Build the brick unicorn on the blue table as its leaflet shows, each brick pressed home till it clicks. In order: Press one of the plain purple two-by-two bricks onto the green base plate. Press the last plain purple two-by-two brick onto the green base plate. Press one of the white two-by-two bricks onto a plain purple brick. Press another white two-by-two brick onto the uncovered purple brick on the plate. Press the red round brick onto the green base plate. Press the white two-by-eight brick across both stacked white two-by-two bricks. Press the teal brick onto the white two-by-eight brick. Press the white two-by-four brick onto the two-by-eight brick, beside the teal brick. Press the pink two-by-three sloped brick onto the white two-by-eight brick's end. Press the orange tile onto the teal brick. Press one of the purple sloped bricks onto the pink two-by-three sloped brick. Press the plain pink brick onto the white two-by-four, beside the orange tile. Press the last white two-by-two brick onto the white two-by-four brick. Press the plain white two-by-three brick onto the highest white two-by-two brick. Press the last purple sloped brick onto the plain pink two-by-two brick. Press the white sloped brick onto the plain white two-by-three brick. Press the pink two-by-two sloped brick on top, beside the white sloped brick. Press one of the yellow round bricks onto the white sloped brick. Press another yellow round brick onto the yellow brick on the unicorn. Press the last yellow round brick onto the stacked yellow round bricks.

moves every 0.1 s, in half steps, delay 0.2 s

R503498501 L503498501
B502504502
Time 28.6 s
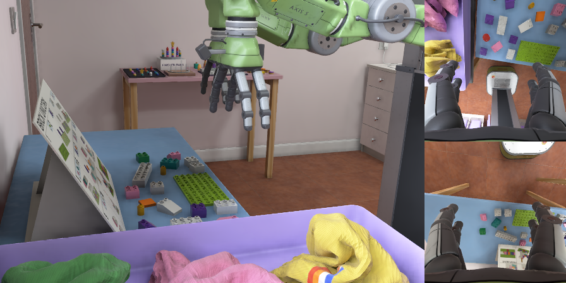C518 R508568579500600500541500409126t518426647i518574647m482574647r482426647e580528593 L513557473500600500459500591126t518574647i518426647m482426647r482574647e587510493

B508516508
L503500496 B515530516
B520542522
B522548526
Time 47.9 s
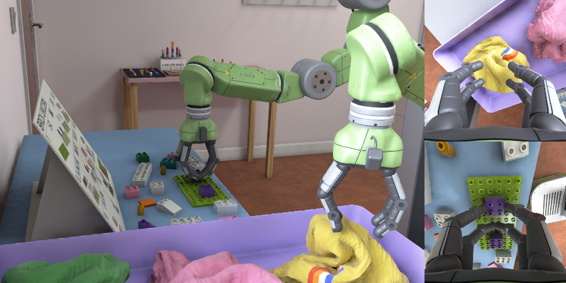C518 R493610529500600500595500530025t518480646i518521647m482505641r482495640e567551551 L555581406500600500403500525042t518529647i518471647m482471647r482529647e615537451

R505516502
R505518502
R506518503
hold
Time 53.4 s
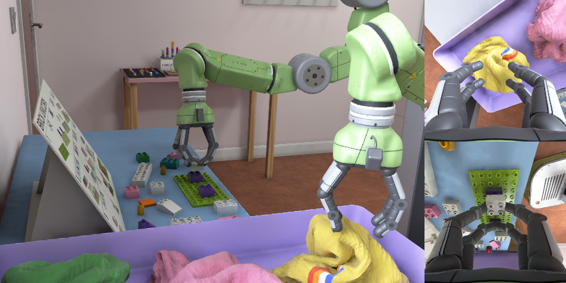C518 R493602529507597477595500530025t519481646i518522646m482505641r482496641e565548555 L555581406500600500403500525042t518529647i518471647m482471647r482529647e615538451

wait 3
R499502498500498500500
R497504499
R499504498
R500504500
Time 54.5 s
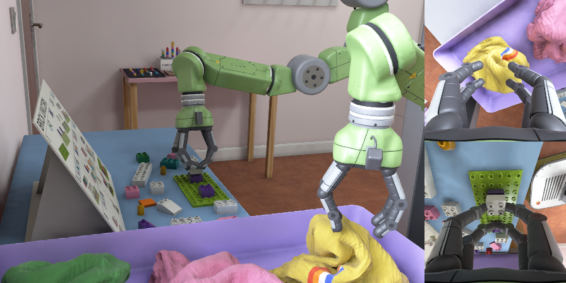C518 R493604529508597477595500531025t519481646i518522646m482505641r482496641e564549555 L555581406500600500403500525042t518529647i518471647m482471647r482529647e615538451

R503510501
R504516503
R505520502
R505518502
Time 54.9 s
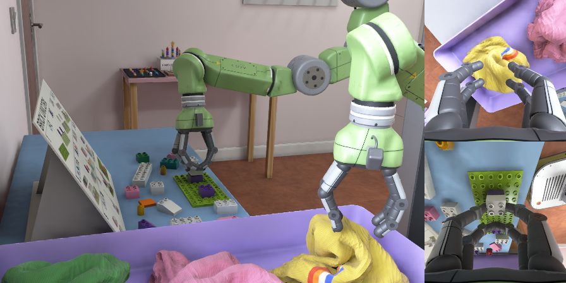C518 R493605529507597477595500530025t518481646i518522646m482505641r482496641e564549555 L555581406500600500403500525042t518529647i518471647m482471647r482529647e615538451

hold
hold
hold
R505512502t500516494i500475491m500487493r500513493
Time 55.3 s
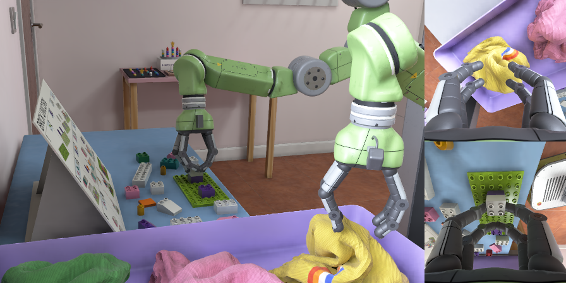C518 R493606529506597477595501530025t518482646i518522646m482505641r482496641e565550555 L555581406500600500403500525042t518529647i518471647m482471647r482529647e615538451

R504508503t500499500i500499500m500499500r500501500
R503504501500500500500i500501500m500501500r500499500
R503502501t500499500i500501500m500501500r500499500
R502496499t500499500i500501500m500501500r500499500
R502490499t500498500i500501500m500502500r500498500
R503478501t500491500i500508500m500514502r500485502
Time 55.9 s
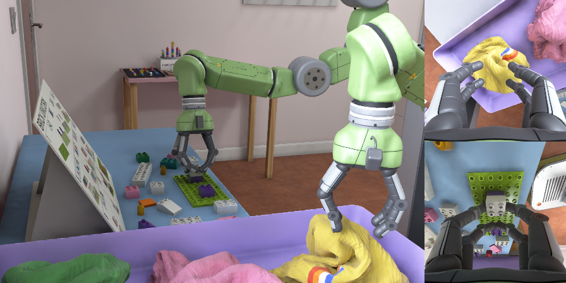C518 R493606529507597478595501530030t518479646i518524646m482508642r482494642e565550555 L555581406500600500403500525042t518529647i518471647m482471647r482529647e615538451

R500468500t500486500i500513500m500522504r500476504
R488464490504502503500t500483501i500517500m500527504r500472504
R470468477508504502500t500486500i500514500m500522502r500477502
R447480460515506503500t500493500i500507500m500514501r500486501
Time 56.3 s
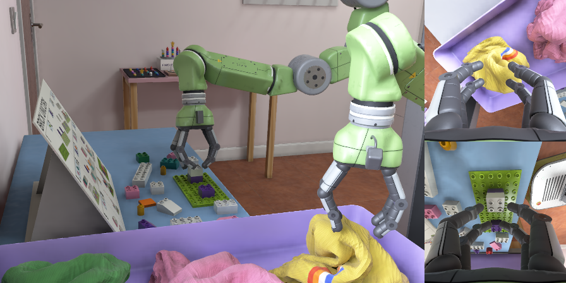C518 R493602529506597477595501530046t518470646i518531647m482520644r482481644e565548555 L555581406500600500403500525042t518529647i518471647m482471647r482529647e615538451

R429494447521508505500i500502500m500507500r500493500
R422506442524510507500r500497500
R428516445522508507500m500502500
R450526461514506506500
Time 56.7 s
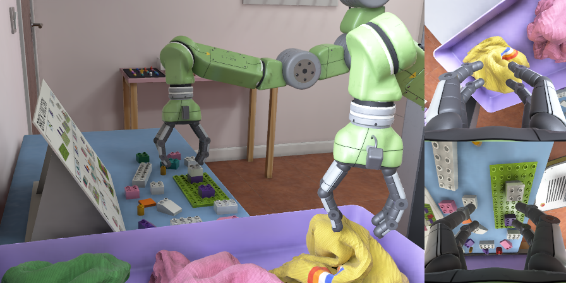C518 R482598521504599487596500526070t518457647i518543647m482541647r482459647e554544549 L555581406500600500403500525042t518529647i518471647m482471647r482529647e615538451

R473530478509504504500
R490526494
R499516498
R503508501
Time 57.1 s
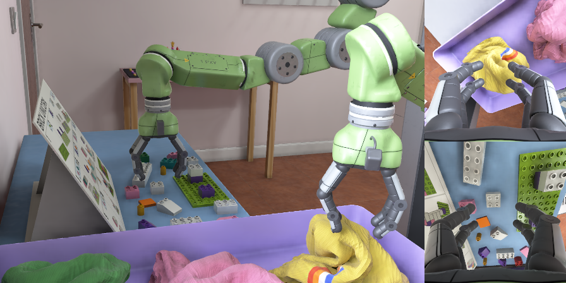C518 R470603513501600499598499522070t518457647i518543647m482543647r482458646e542539540 L554581406500600500403500525042t518529647i518471647m482471647r482529647e615538451

R503502501
hold
hold
hold
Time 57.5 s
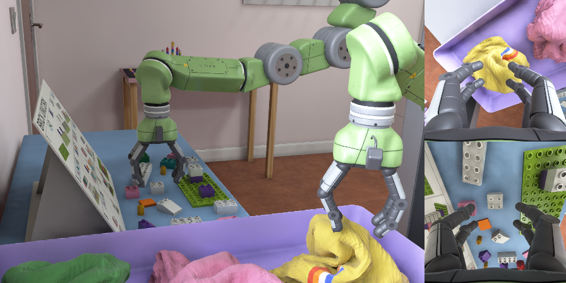C518 R470606513500600500598500522070t518457647i518543647m482543647r482458646e542540540 L555581406500600500403500525042t518529647i518471647m482471647r482529647e615538451

R502510504t500506500i500495500m500495500r500506500
R504524503t500511500i500489500m500489500r500511500
R503528501t500512500i500488500m500488500r500512500
R503524501t500512500i500488500m500488500r500512500
R503516501t500512500i500488500m500488500r500512500
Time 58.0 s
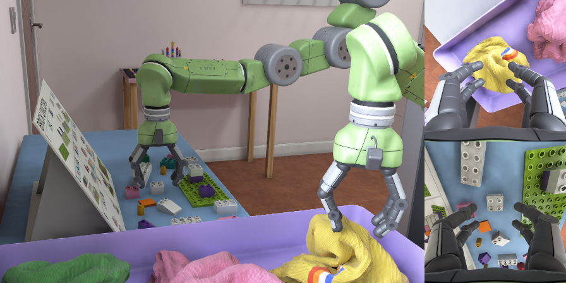C518 R470609513500600500598500522060t518463647i518539647m482538647r482463646e542541540 L555581406500600500403500525042t518529647i518471647m482471647r482529647e615538451

R503510501t500512500i500488500m500487500r500512500
R500504500t500512500i500487500m500487500r500512500
Rt500501500i500494500m500492500r500508500
R503500501t500510495i500482493m500487494r500513494
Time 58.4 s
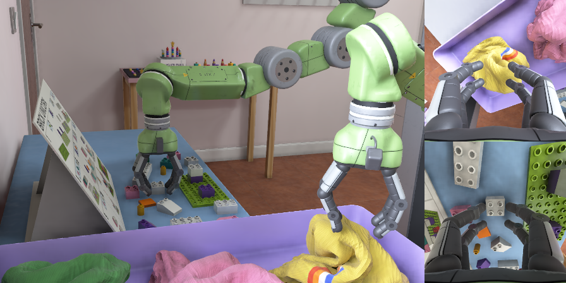C518 R470613513500600500598500522030t518479647i518524647m482523647r482477647e542542540 L555581406500600500403500525042t518529647i518471647m482471647r482529647e615538451

R503500501t500521489i500466483m500474485r500525486
R503488501t500530484i500458475m500467478r500532479
R503472501i500459477m500476485r500523486
R511456499t500532484i500458476m500476485r500524486
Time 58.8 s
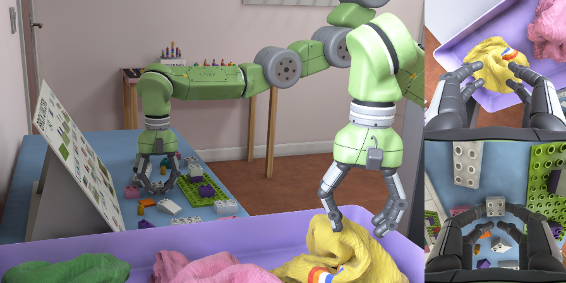C518 R470613513500600500598500522026t518480646i518522647m482506641r482494641e542542540 L555581406500600500403500525042t518529647i518471647m482471647r482529647e615538451

R523446497t500531484
R552450491500496500500 L503498501
R577458484500492500500
R593472480500492500500
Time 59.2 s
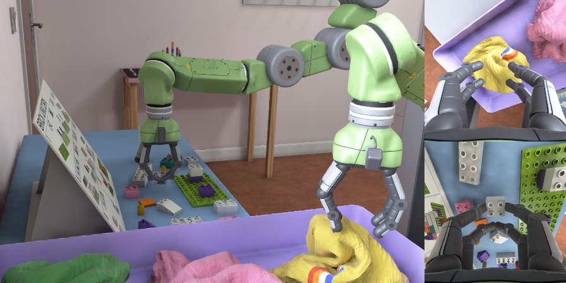C518 R472605513500600500598500522025t518481646i518522646m482505641r482495641e544541540 L555581406500600500403500525042t518529647i518471647m482471647r482529647e615538451

R595484479502492499500
R590498482501492497500
R576508485501494497500
R547520491501496497500
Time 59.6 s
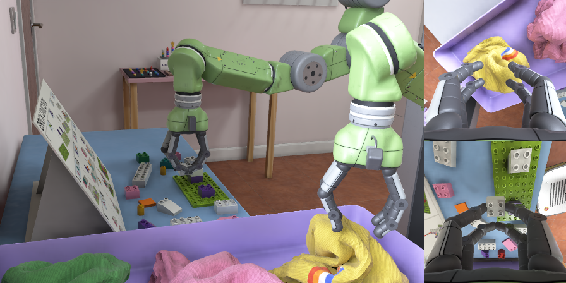C518 R487599509499600500596501526025t518481646i518522646m482505641r482495641e559545542 L555581406500600500403500525042t518529647i518471647m482471647r482529647e615538451

R522526495
R510520497
R504514500
hold
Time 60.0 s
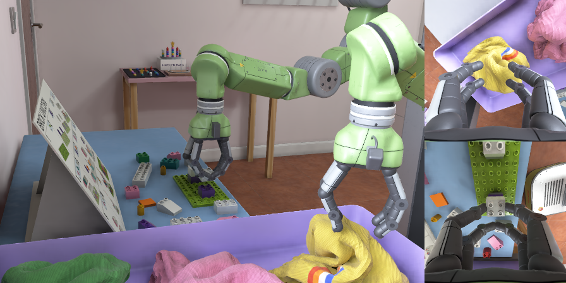C518 R500602506500600500595500530025t518481646i518522646m482505641r482495641e567549543 L555581406500600500403500525042t518529647i518471647m482471647r482529647e615538451

hold
hold
hold
hold
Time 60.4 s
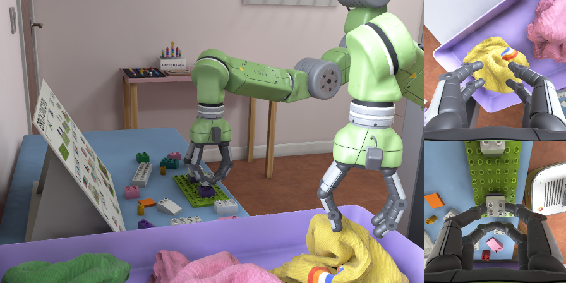C518 R501604506500600500595500530025t518481646i518522646m482505641r482495641e568549543 L555581406500600500403500525042t518529647i518471647m482471647r482529647e615538451

hold
R501502502
R498504501
R498504501
R500504500
R501506502
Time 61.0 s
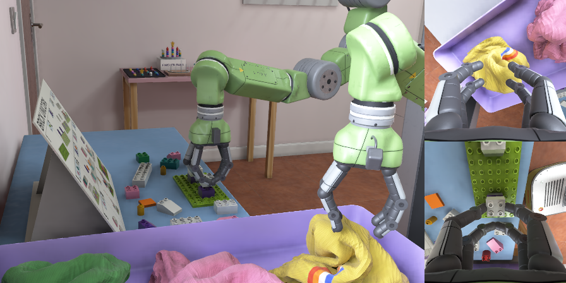C518 R500605506500600500595500530025t518481646i518522646m482505641r482495641e567550543 L555581406500600500403500525042t518529647i518471647m482471647r482529647e615538451

R501506502
R501506502
R503506501
R504510503
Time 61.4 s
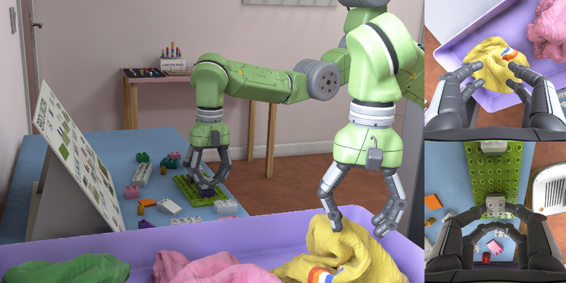C518 R500606506500600500595500530025t518481646i518522646m482505641r482495641e567550543 L555581406500600500403500525042t518529647i518471647m482471647r482529647e615538451

R505516502
R506520503
R506518503
R506516503
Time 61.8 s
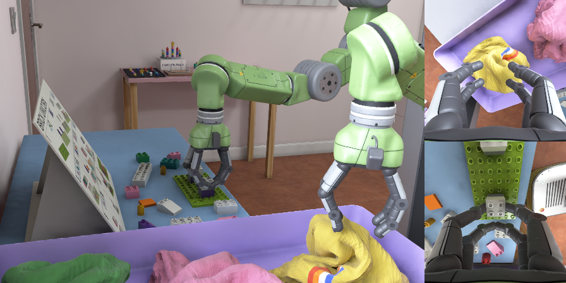C518 R500607506499600500595500530025t518481646i518522646m482505641r482495641e567551543 L555581406500600500403500525042t518529647i518471647m482471647r482529647e615538451

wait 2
R505512504499500498500t500516494i500476491m500487493r500513493
R504508503t500499500i500499500m500499500r500501500
R504504503i500501500m500501500r500499500
R501500502498500501500t500499500i500501500m500501500r500499500
R501496502t500499500i500501500m500501500r500499500
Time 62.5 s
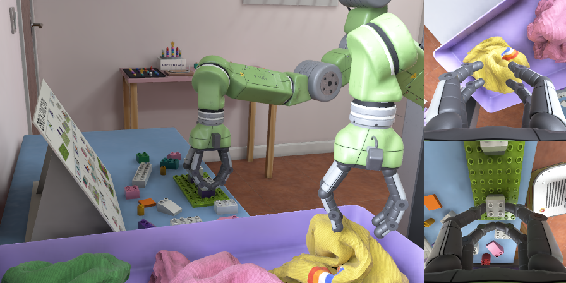C518 R500607506499600501595501530027t518480646i518522646m482506641r482494641e568551543 L555581406500600500403500525042t518529647i518471647m482471647r482529647e615538451

R501490502t500498500i500501500m500502500r500498500
R503480501t500491500i500508500m500514503r500485503
R502468499t500486500i500513500m500523504r500477504
R504460482500502500500t500483500i500517500m500527504r500473504
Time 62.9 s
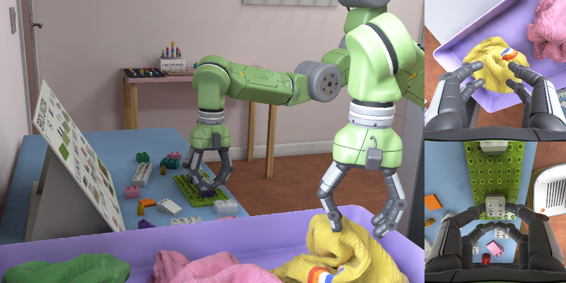C518 R500607506499600500595501530031t518477646i518525647m482508642r482492642e568551544 L555581406500600500403500525042t518529647i518471647m482471647r482529647e615538451

R507460462t500487500i500514500m500522502r500478502
R509466432500506500500t500493500i500507500m500514501r500486501
R514476407500508500500r500492500
R516488394499508498500m500504500
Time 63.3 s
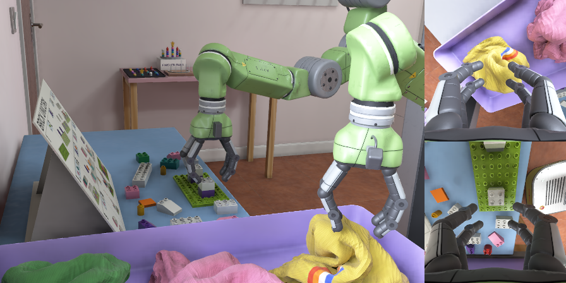C518 R501599502499600500596501529066t518460646i518541647m482535646r482465646e567548541 L555581406500600500403500525042t518529647i518471647m482471647r482529647e615538451

R517496391499510498500m500502500
R516502390500510500500
R515508392498508501500
R515516399497508499500e481472438 Le497502499
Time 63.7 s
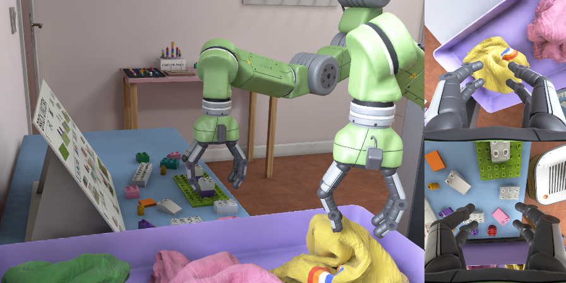C518 R503596480500600501597500523070t518457646i518543647m482542647r482458646e562544530 L555581406500600500403500525042t518529647i518471647m482471647r482529647e615538451

R513524414497508499500
R509530441
R505532470496502502500
R502524490
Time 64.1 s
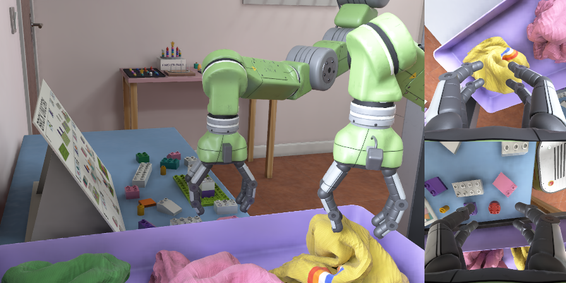C518 R506600458500600501599499517070t518457646i518543647m482543647r482457646e557539515 L555581406500600500403500525042t518529647i518471647m482471647r482529647e615538451

R500514500
R502508504
R502504504
hold
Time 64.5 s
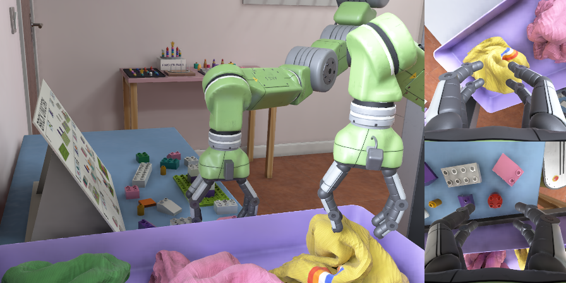C518 R506605454500600500599500516070t518457646i518543647m482543647r482457646e557539513 L555581406500600500403500525042t518529647i518471647m482471647r482529647e615538451

hold
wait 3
R500498504
hold
hold
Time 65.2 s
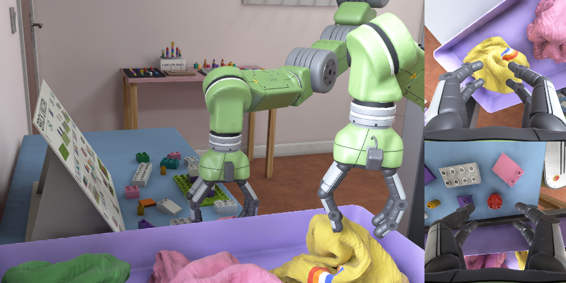C518 R506606454500600500599500516070t518457646i518543647m482543647r482457646e557540513 L555581406500600500403500525042t518529647i518471647m482471647r482529647e615538451

hold
R502510504t500506500i500494500m500495500r500506500
R502522504t500511500i500489500m500489500r500511500
R501526502t500512500i500488500m500488500r500512500
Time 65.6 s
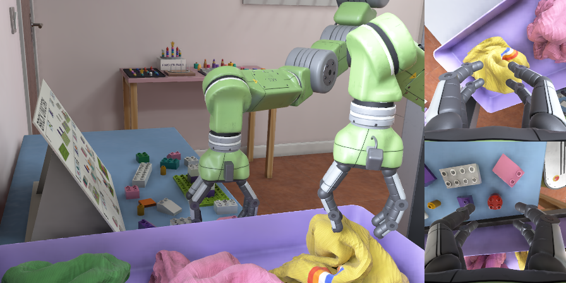C518 R506606454500600500599500516070t518457646i518543647m482543647r482457646e557540513 L555581406500600500403500525042t518529647i518471647m482471647r482529647e615538451

R501524502t500512500i500488500m500488500r500512500
R502518504t500512500i500488500m500488500r500512500
R501510502t500512500i500488500m500488500r500512500
R501502502t500512500i500488500m500487500r500512500
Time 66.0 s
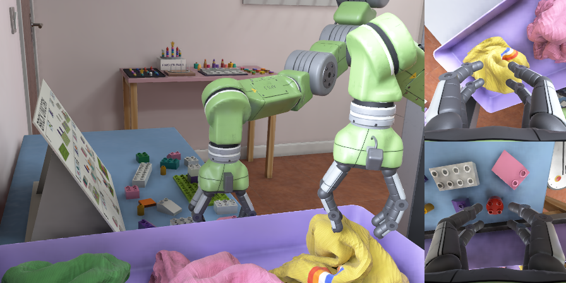C518 R506612454500600500599500516041t518473646i518529647m482529647r482471646e557541513 L555581406500600500403500525042t518529647i518471647m482471647r482529647e615538451

Rt500502500i500494500m500494500r500505500
Rt500510495i500482493m500486494r500513494
R501498502t500521489i500467483m500474485r500526486
R501486502t500530484i500458475m500467478r500533479
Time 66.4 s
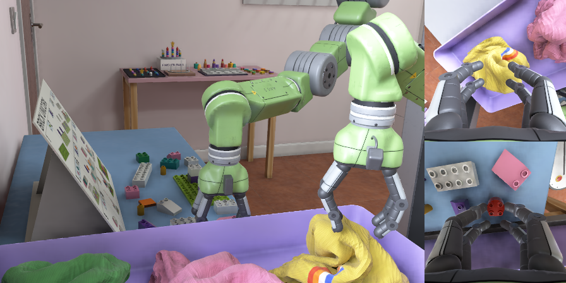C518 R506612454500600500599500516028t518479647i518523648m482517647r482483646e557542513 L555581406500600500403500525042t518529647i518471647m482471647r482529647e615538451

R500468504i500460477m500477485r500523486
R501454515500492500500t500531484i500458476m500476486r500524486
R503448530500482500500t500531485
R502450555500464500500
